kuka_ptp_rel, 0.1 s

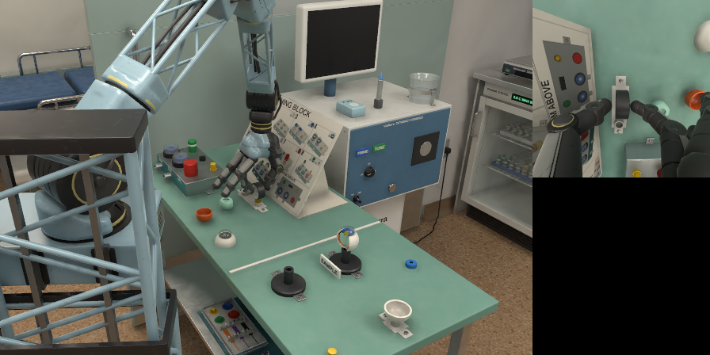R joints 48 47 22 105 -25 36 -129, 607 -333 72, -3 4 -100, -45 89 5, 31, tips 0 -28 175, 30 124 157, 0 26 178, -30 125 157. Torso joints 618. Base. Camera -779 -287 790, 89 -4 -45, -5 -100 0

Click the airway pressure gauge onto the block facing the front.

GRIP(28.4)
SET_thumb({thumb_x 0.0, thumb_y 2.5, thumb_z -0.1})
SET_middle({middle_x 0.0, middle_y -3.1, middle_z 0.1})
